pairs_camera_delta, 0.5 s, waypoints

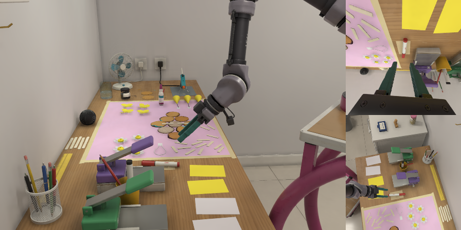R 30 72 1077, -67 67 31, -8 35 -93, 35. Camera 562, -1 -94 -35

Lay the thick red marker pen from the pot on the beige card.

position x=+2 y=-12 z=-5
